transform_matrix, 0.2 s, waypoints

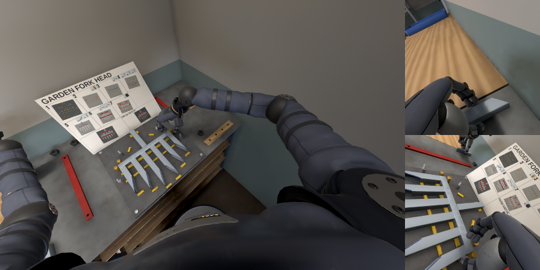R 521 38 963, 0 0 -100, 34 94 0, 31, tips 15 24 124, 24 70 126, 7 70 125, -10 40 66, -21 39 60. L 502 703 880, 22 12 -97, 49 -87 1, 36, tips 15 -21 124, 24 -72 125, 7 -72 125, -10 -40 66, -21 -39 60. Base. Head -14 56. Camera 119 -17 1478, 54 -14 -83, -25 -97 0
right matrix: -0.939 0.343 0.000 0.521 0.343 0.939 -0.003 0.038 -0.001 -0.002 -1.000 0.963; gripper: 0.031; thumb: 0.015 0.024 0.124; index: 0.024 0.070 0.126; middle: 0.007 0.070 0.125; ring: -0.010 0.040 0.066; little: -0.021 0.039 0.060
left matrix: 0.840 0.493 0.225 0.502 0.478 -0.870 0.122 0.703 0.256 0.005 -0.967 0.880; gripper: 0.036; thumb: 0.015 -0.021 0.124; index: 0.024 -0.072 0.125; middle: 0.007 -0.072 0.125; ring: -0.010 -0.040 0.066; little: -0.021 -0.039 0.060
base: 0.000 0.000 0.000
head: -0.252 0.978

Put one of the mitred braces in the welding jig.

right matrix: -0.939 0.344 0.000 0.521 0.344 0.939 -0.002 0.038 0.000 -0.002 -1.000 0.963; index: 0.024 0.071 0.126; little: -0.021 0.039 0.059
left matrix: 0.840 0.493 0.225 0.502 0.478 -0.870 0.123 0.703 0.256 0.004 -0.967 0.874; ring: -0.010 -0.040 0.065
